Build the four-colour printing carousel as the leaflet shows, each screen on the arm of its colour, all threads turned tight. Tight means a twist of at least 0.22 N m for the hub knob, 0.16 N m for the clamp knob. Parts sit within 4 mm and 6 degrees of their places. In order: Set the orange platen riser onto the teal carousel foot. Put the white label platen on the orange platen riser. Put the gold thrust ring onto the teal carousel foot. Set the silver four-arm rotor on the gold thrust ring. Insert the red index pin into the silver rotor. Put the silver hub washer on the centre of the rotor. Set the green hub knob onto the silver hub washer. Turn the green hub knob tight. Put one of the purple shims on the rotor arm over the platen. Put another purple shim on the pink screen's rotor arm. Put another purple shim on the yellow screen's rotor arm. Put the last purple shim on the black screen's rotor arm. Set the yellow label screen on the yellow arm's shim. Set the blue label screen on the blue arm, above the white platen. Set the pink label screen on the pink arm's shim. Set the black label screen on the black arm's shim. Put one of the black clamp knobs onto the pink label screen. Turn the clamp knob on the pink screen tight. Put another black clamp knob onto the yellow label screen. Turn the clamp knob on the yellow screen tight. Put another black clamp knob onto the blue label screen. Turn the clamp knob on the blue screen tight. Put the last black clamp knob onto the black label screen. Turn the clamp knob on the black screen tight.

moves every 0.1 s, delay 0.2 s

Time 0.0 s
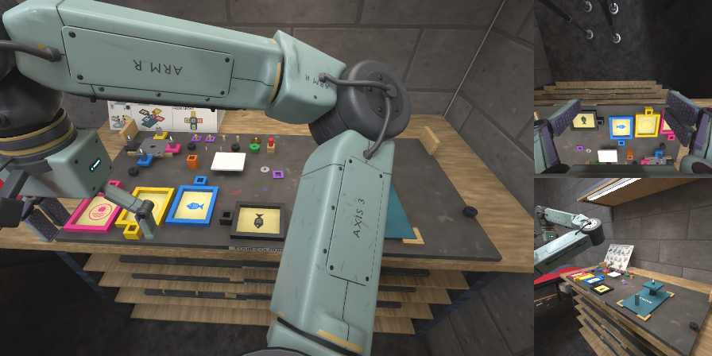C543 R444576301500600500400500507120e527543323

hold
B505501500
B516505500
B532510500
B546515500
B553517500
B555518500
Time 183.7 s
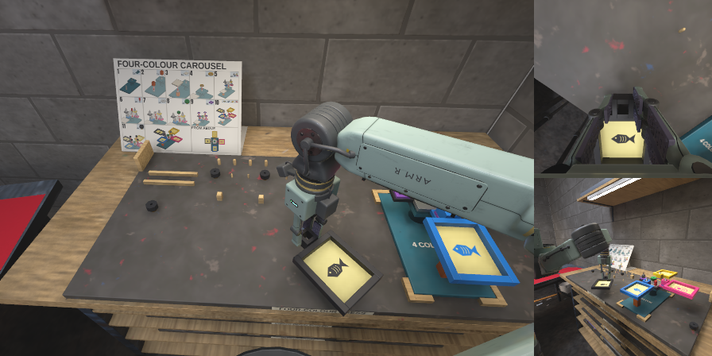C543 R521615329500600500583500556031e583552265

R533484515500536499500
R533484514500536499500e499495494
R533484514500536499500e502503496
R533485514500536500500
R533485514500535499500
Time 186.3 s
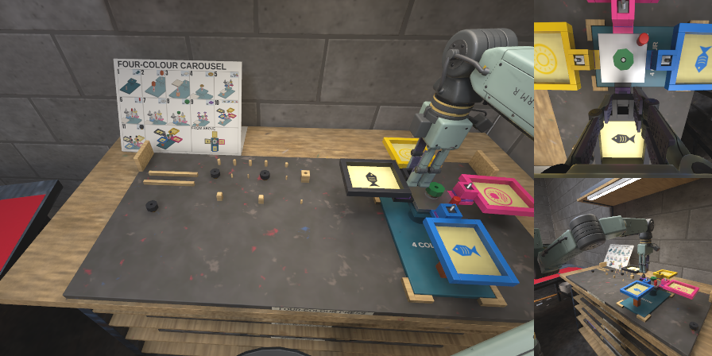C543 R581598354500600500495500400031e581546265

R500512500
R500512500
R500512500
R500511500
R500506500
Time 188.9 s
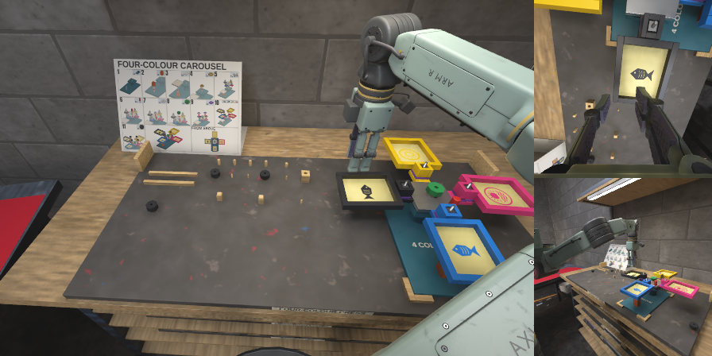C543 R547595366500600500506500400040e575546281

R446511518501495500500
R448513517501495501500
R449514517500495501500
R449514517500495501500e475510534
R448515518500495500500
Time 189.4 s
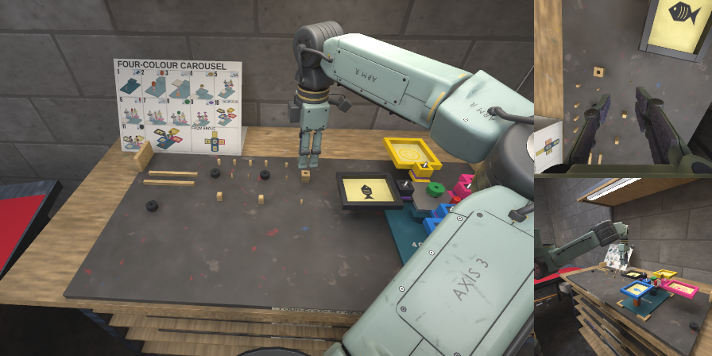C543 R520600374500600500515500401040e565546297

R449514517501496500500
R448514517501496500500
R448514517501495500500
R449515517500495500500
R448515518500495501500
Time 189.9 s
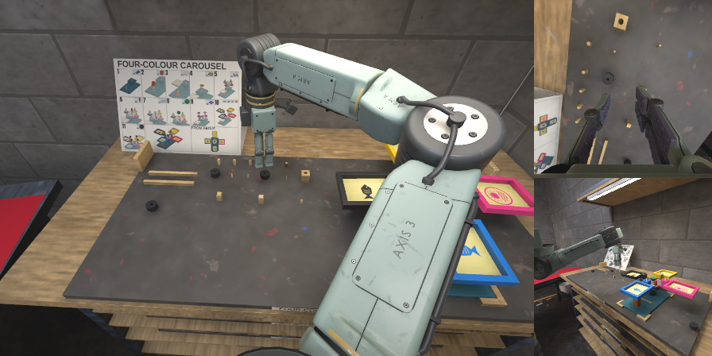C543 R493607383500600500523500403040e550550314

R451517517501495501500
R452520516501495500500
R462524512501496500500
R474526508501497500500
R489518505
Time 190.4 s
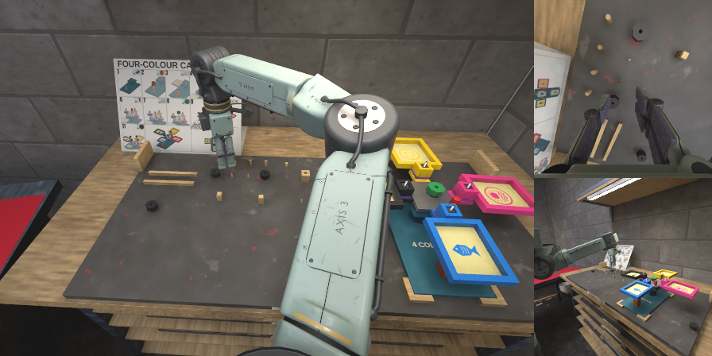C543 R467616392500600499531499405040e529556327

R496507502
hold
hold
R501500500
hold
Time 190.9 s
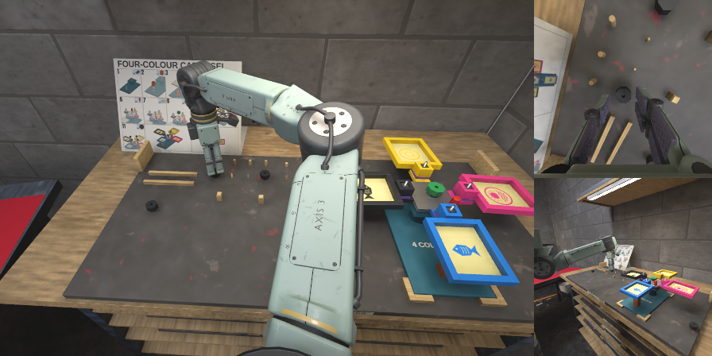C543 R460623394500600500534500406040e523560330

R500504500
R499512500
R499517501
R500515501
R501509500
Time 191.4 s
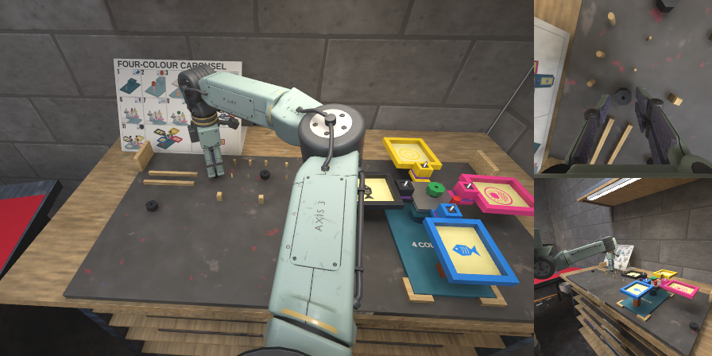C543 R460626394500600500534500406040e524561330

R500504500
R500501500
hold
R500500500500501500460
R500500500
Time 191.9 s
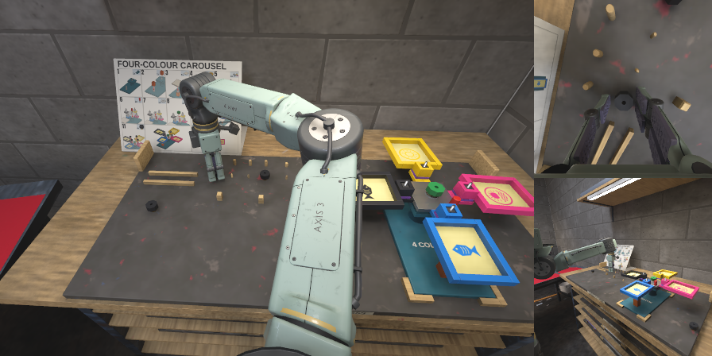C543 R460630394500600500534500406040e524563331

hold
hold
hold
hold
hold
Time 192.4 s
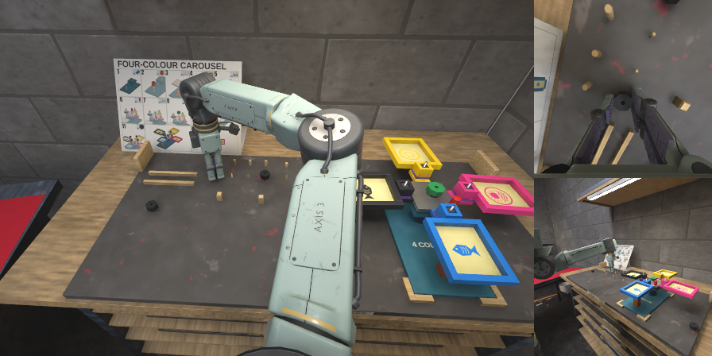C543 R460630394500600500533500406027e524563331

hold
hold
hold
R501489500500498500500
R505477499500495500500
R520469495500485500500
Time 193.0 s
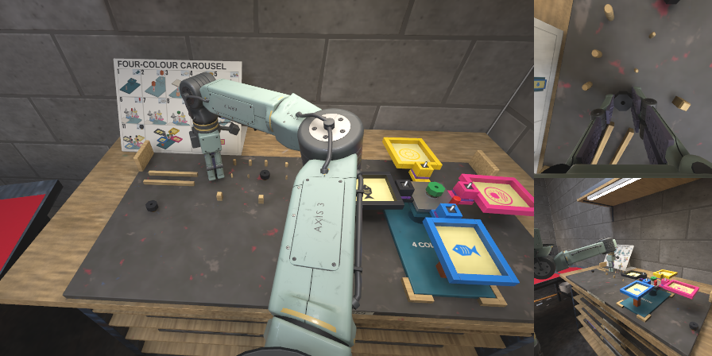C543 R460630394500600500533500406027e524563331

R536469490500474500500
R548473487499467500500
R553478486499465500500
R553481485499465500500
R554481485499464500500
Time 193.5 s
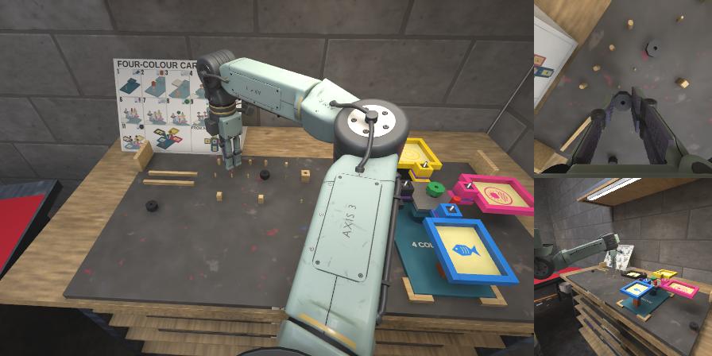C543 R475615390500600500566500425027e535557325

R554481485500465500500e538501475
R554482486500465500500e535501474
R554482486499465499500e531500474
R554480485499464499500
R553481485499465500500
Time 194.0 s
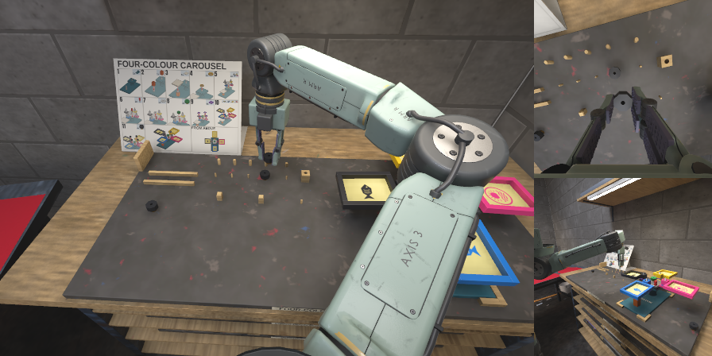C543 R503606383499600501598501479027e556556312

R555482485499465500500
R555483485500465500500
R555484485500465499500
R555487485500464499500
R556491485499464499500e515494472
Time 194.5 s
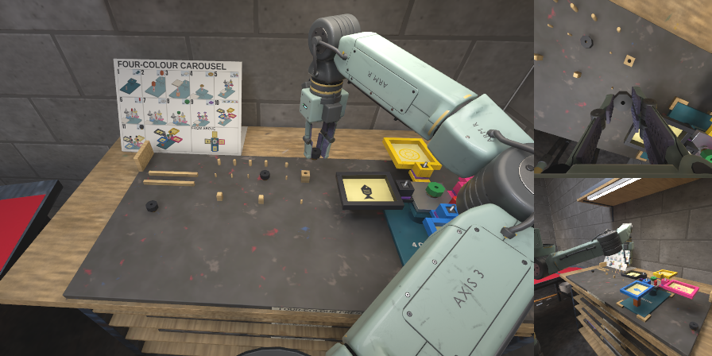C543 R531596375499600500592500539027e569556297

R557493485499465500500e514495472
R558492485500465500500e513499475
R557492485500464500500e511497475
R556493485500464499500e507492477
R556494485500464499500e507497479
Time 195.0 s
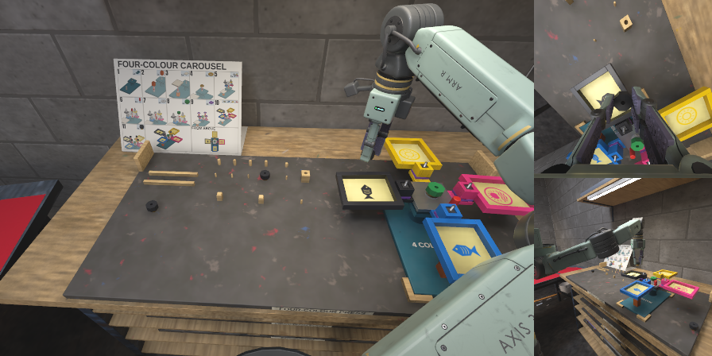C543 R560591367499600500552500586027e578555283

R557496485500465500500e507503484
R558497484500464500500
R556498484500465499500
R555500485500465499500e502500492
R554504486500466499500e500495494
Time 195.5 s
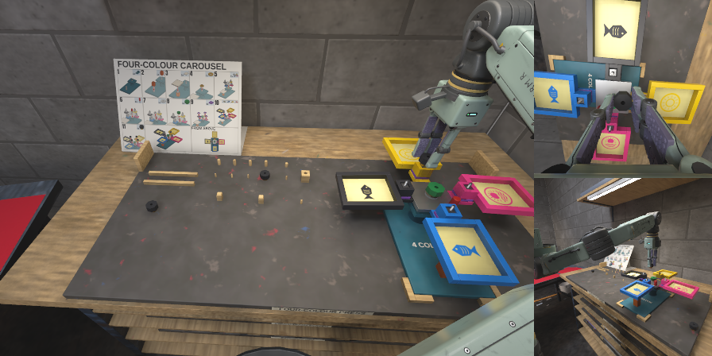C543 R590589359499600500491500600027e582555274

R546511488500471499500
R533516491500478499500
R518513496500487499500
hold
R500500500
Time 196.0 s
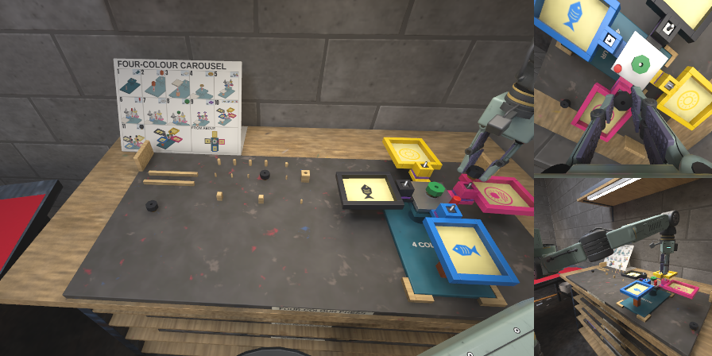C543 R612593353500600500445500584027e583556271

hold
R500501500
R500503500
R500506500
R500508500
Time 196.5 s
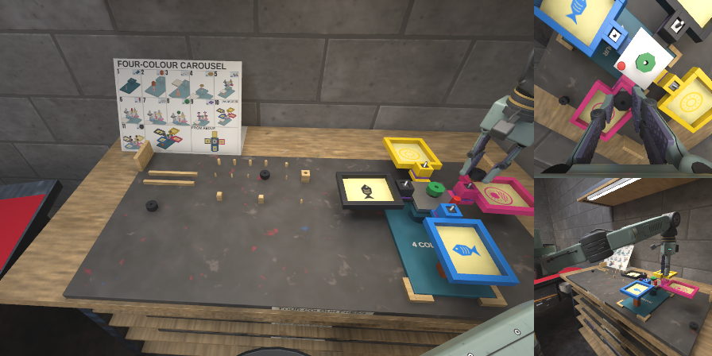C543 R613594353500600500444500583027e583557271

R500509500
R500509501
R500509501
hold
hold
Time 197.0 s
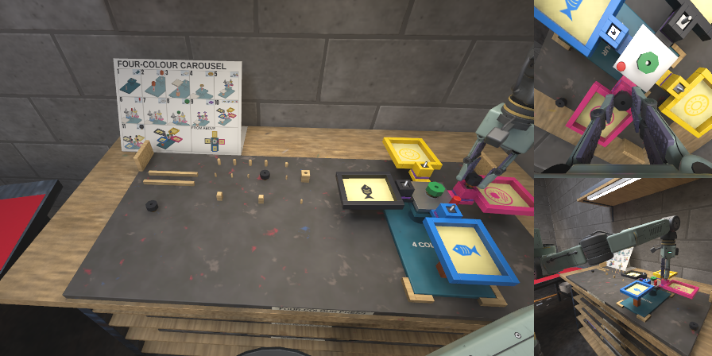C543 R613598353500600500444500583027e584559270

R499502501500522500500
R499503500500545500500
R499503500500558500500
R499502501500557500500
R499502501500559500500
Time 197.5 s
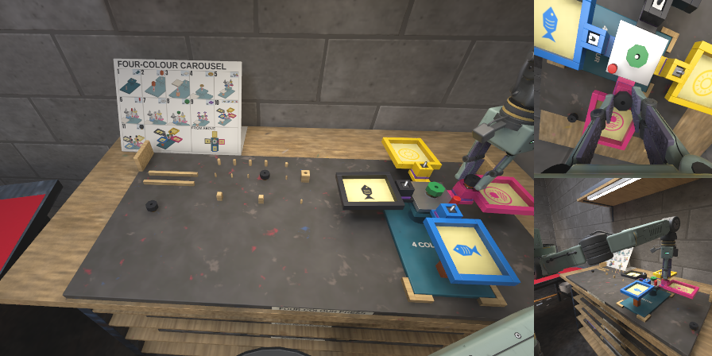C543 R613599353500600500480500598027e584559270

R499502501500559500500
R499502501500558500500
R499502501500558500500
R499502501500558500500
R499502501500559500500
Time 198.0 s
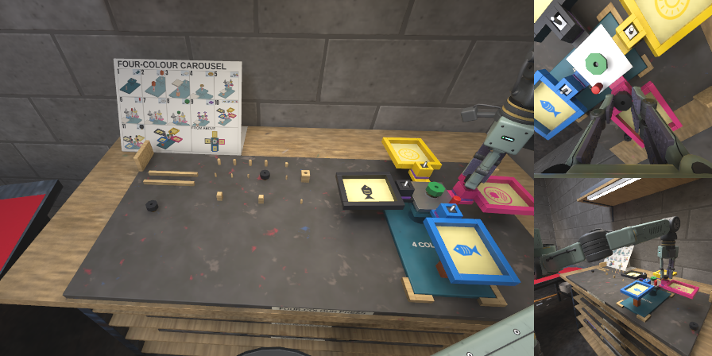C543 R613599353500600500573500569027e583557270

R499502501500558500500
R499502501500558500500
R499502501500559500500
R499502501500559500500
R499502501500559500500
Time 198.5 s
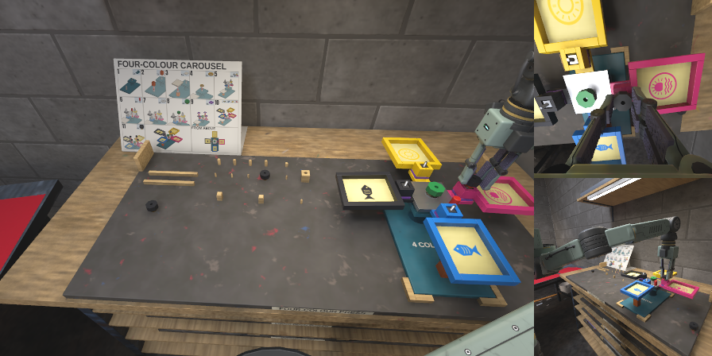C543 R613599353500600500597500474027e583554270

R499502500500558500500
R499502500500558500500
R499502501500559500500
R499502501499558500500
R499502501499558500500
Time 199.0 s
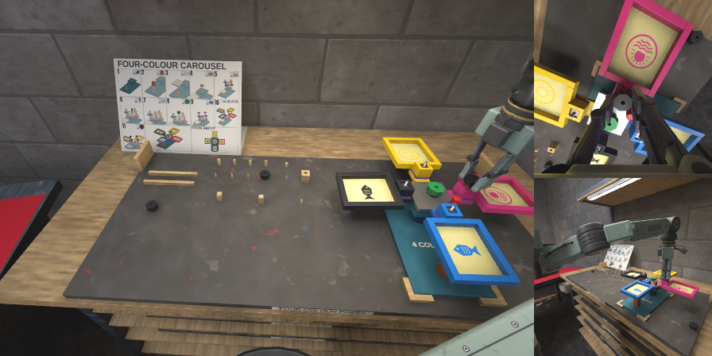C543 R613599353500600500527500404027e582551269

R499502501500560500500
R499502500500559500500
R499502500500559500500e500498499
R500502501499559500500e500502501
R500502501499558500500
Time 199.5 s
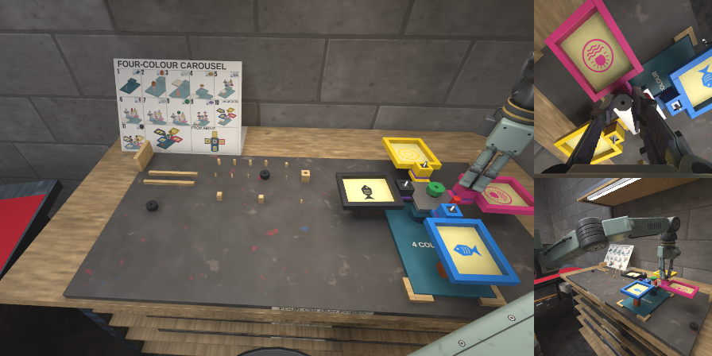C543 R613599353500600501432500427027e580547269

R499502500500555500500
R499502500500537500500
hold
hold
hold
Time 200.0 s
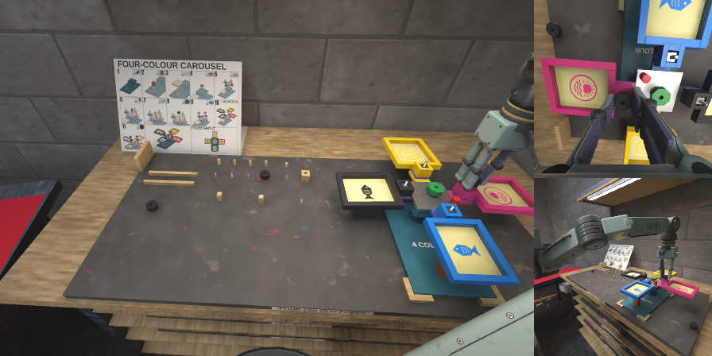C543 R613599353500600500400500500027e580546269

R499502501500499500510
R499502501500494500508
R500501501500474500500
R500499500500454500500
R500499499500443500500
R500500500500442500500
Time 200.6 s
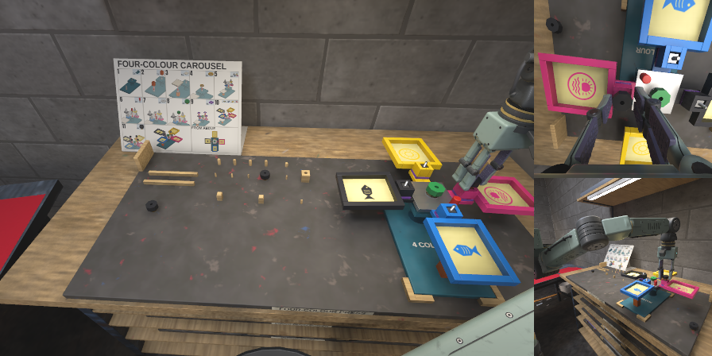C543 R613599353500600500401500486035e580547269

R500501500500440500500
R500500500500440500500
R500500500500442500500
R500500500500441500500
R500500500500441500500
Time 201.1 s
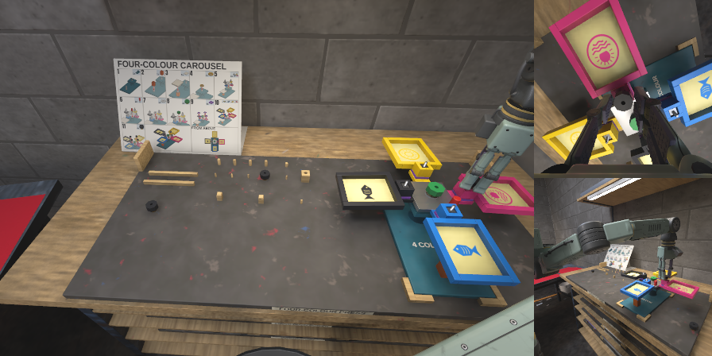C543 R613599353500600500461500408035e581550269

R500500500500441500500
R500500500500442500500
R500501500500441500500
R500500500500442500500
R500500500500442500500
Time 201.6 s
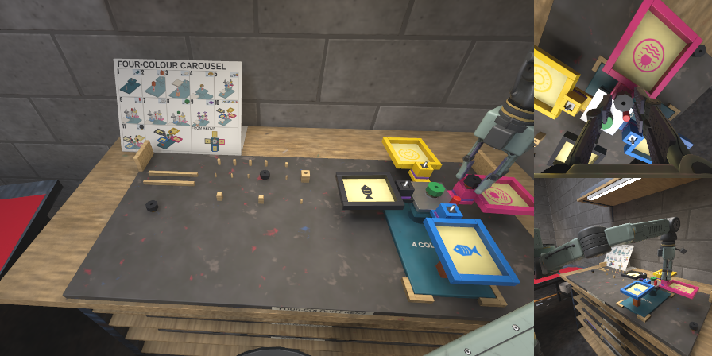C543 R613599353500600500560500420035e583554269

R500500500500442500500
R500500500500440500500
R500500500500441500500
R500500500500442500500
R500501500500440500500
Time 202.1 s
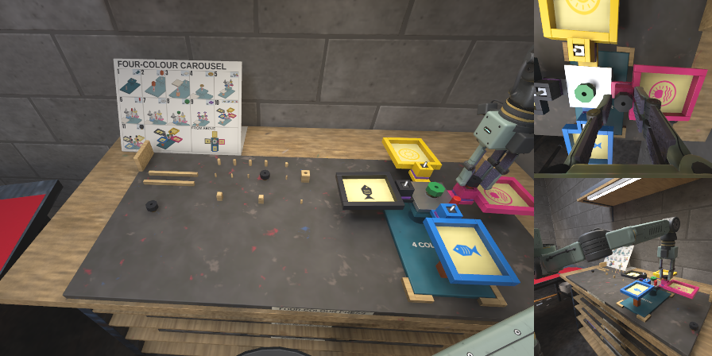C543 R613599353500600500599500512035e583556269

R500501500500441500500
R500500500500441500500
R500499500500441500500
R500500500500442500500
R500501500500441500500
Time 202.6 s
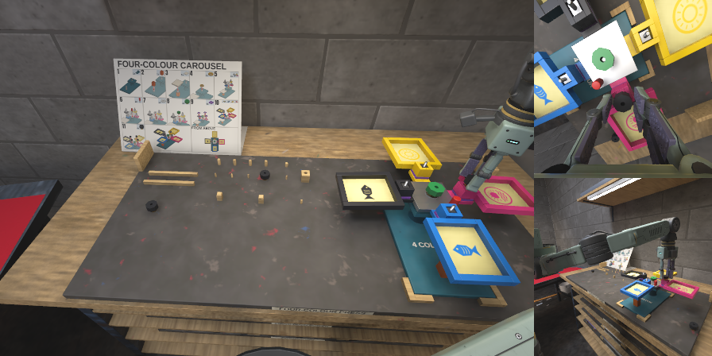C543 R613599353500600500539500592035e584559270

R500500501500440500500
R500500501500444500465
R500500500500463500500
R500500500500487500500
R500500500500519499500
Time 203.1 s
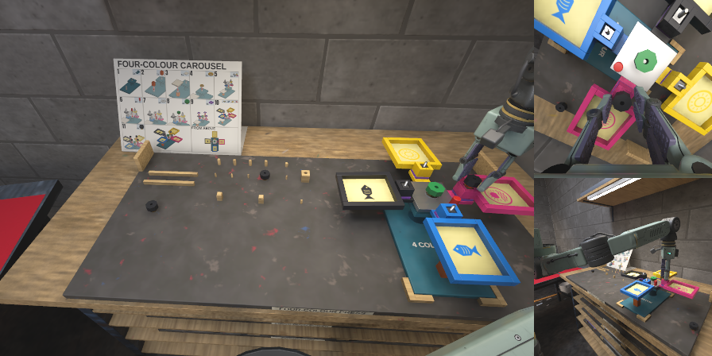C543 R613599353500600500441499581035e584561270

R499500501500544500500
R499500500500557500500
R499499501500560500500
R499499501500560500500
R499500501500559500500
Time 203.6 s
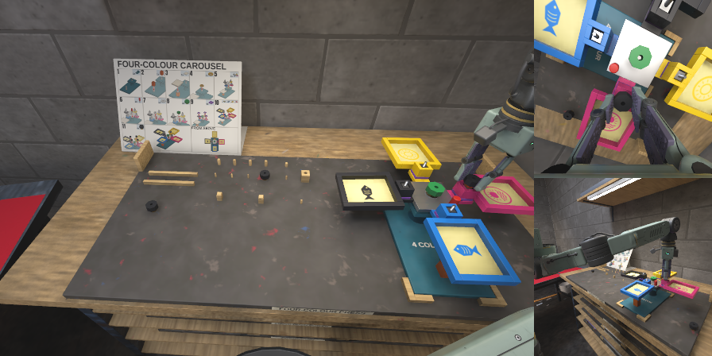C543 R613599353500600500474500596027e584560270

R499500500500560501500
R499500500500560501500
R499499500500559500500
R499499500500560500500
R499499500500560500500
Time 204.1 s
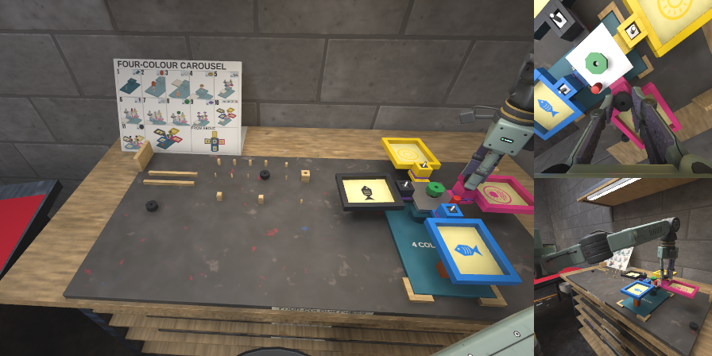C543 R613599353500600500571500571027e584558270

R500500500500560501500
R499499500500559501500
R499499500500560500500
R499499500500559500500
R500499500501560500500
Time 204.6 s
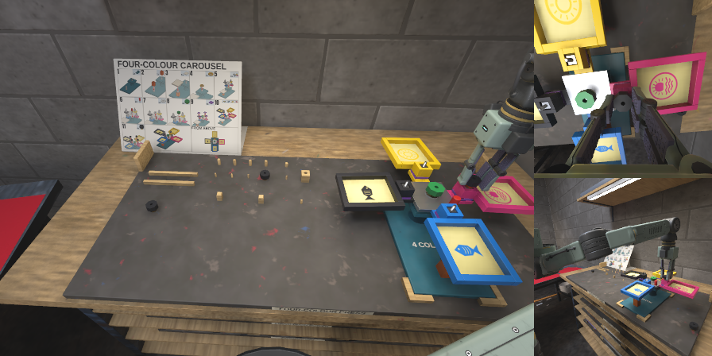C543 R613600353500600500597500474027e583555270

R500499500501559500500
R500499500500559500500
R500499500500560500500e499497501
R500499500500559500500
R500499500500559500500
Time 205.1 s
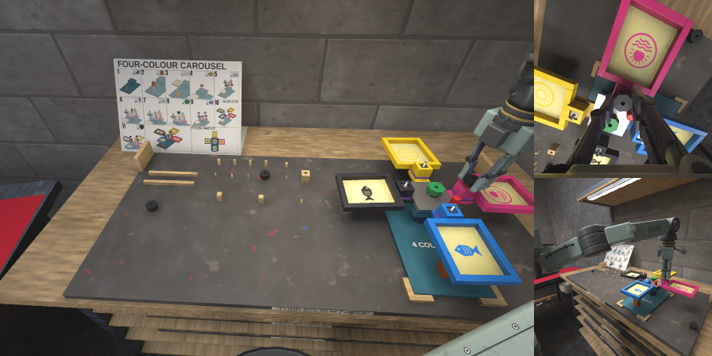C543 R613599353500600500525500403027e582552269

R500499500500560500500
R500499500500559500500
R500499500500560500500
R500499500500559500500
R500499500500556500500
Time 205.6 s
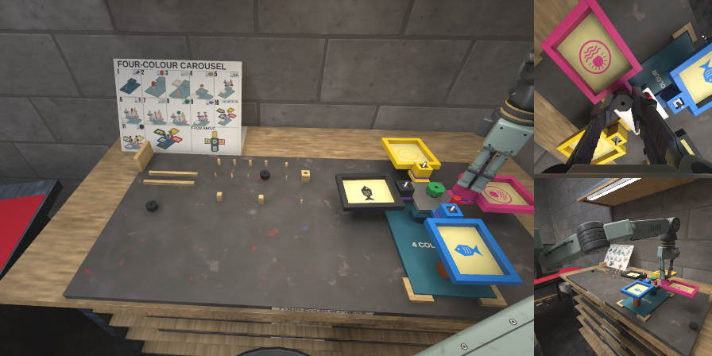C543 R613600353500600500429500430027e581550269

R500499500500536500500
R500499500500514500500
hold
hold
hold
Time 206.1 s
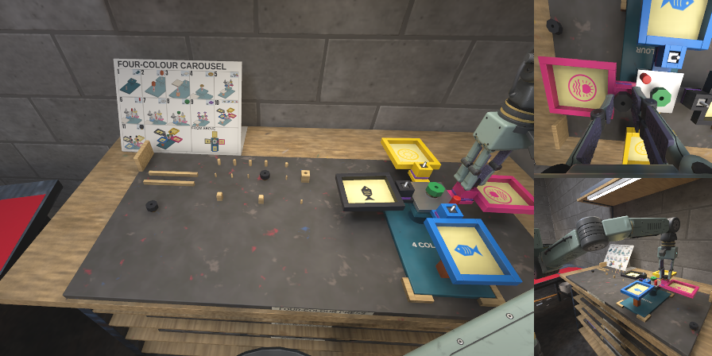C543 R613600353500600500400500495027e580547269

hold
hold
R500498499
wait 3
R500499500500500501510
R500499500500499501508
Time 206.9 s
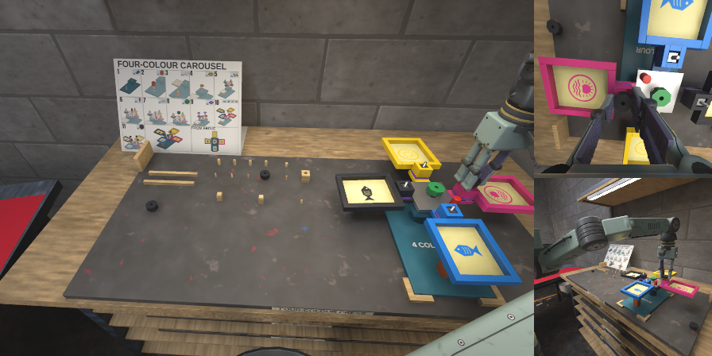C543 R613599353500600500400500495027e580547269

R500498500500493500500
R499500500500475500500
R499501500500457500500
R500501499500447500500
R501500500500445500500
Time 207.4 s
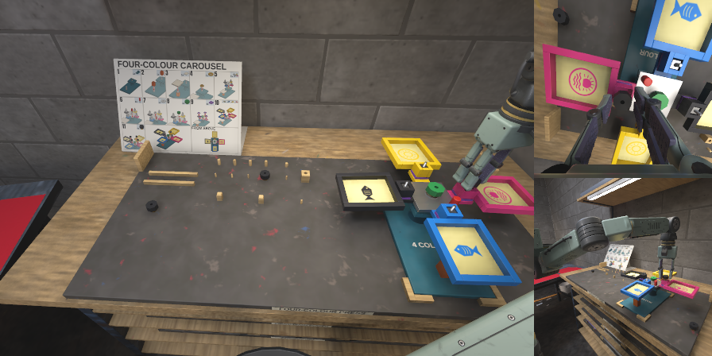C543 R613599353500600500404500473035e580547269

R500500500500445500500
R500500500500445500500
R500501500500445500500
R500500500500445500500
R499500500500445500500
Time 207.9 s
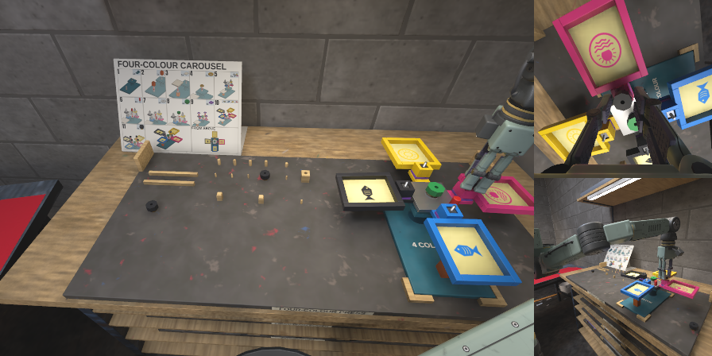C543 R613599353500600500468500405035e582551269

R500500500500444500500
R500500500500444500500
R500500500500445499500
R500500500500445500500
R500500500500446500500
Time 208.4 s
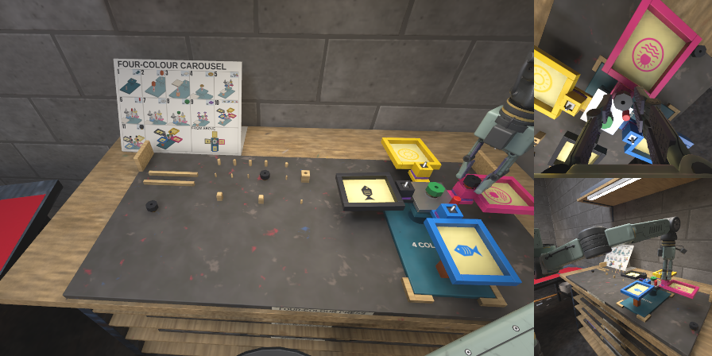C543 R613599353500600500561500421035e583554269

R500500501500445500500
R500500500500445500500
R500500500500445500500
R500500500500444500500
R500500500500445500500
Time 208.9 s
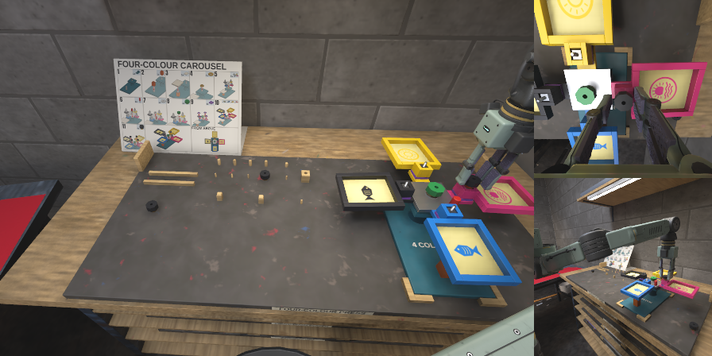C543 R613599353500600500600500506035e583556270

R500501500500445500500
R500500500500446500500
R500500500500445500500
R500500500500445500500
R500500500500445500500
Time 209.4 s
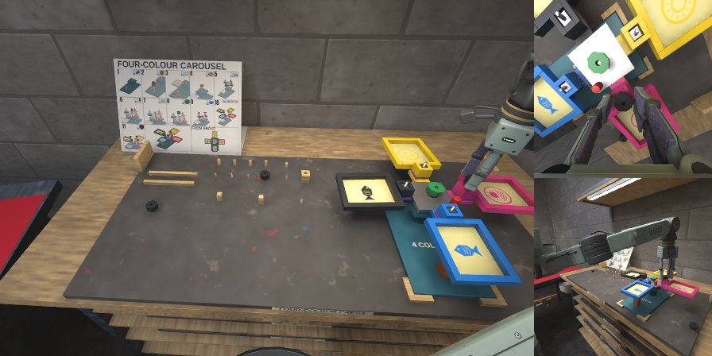C543 R613599353500600500552500586035e584558270

R500500500500445500500
R500500500500444500500
R500500500500445500500
R500500500500448500465
R500501500500465500500
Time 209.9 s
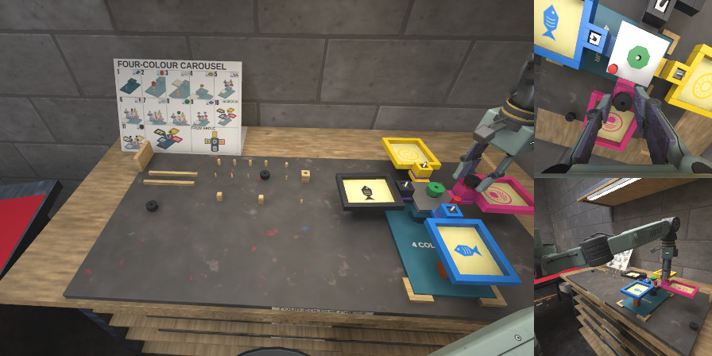C543 R613599353500600500458500591035e584560270

R500501500500489500500
R500501500500519500500
R500500500500544500500
R500500500500556500500
R500500500500559500500
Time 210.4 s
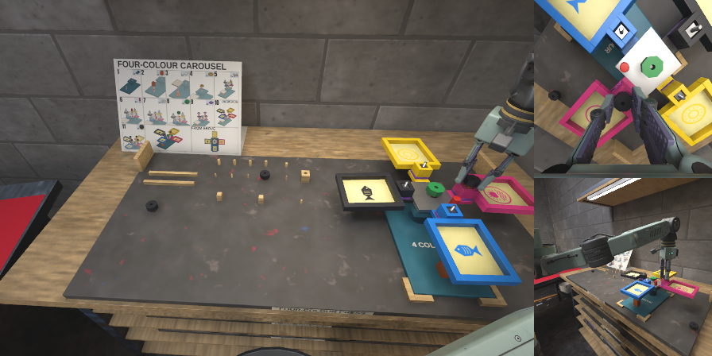C543 R613599353500600500440500580027e585561270

R500500500500560500500
R500500500500558500500
R500500500500559500500
R500500500500560500500
R500500500500559500500
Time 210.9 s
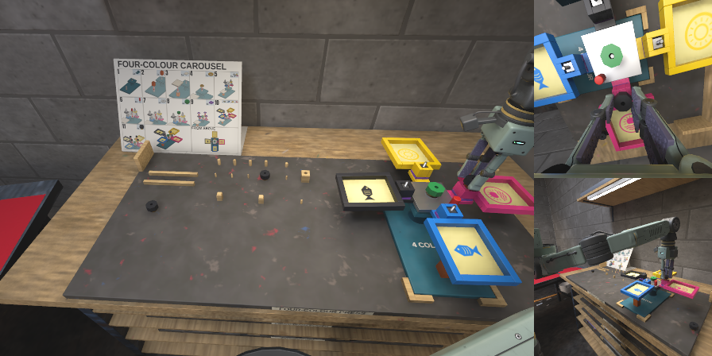C543 R613599353500600500538500593027e584559270

R500500500500560500500
R500500500500559500500
R500500500500559500500
R499500500500559500500
R499500500500559500500
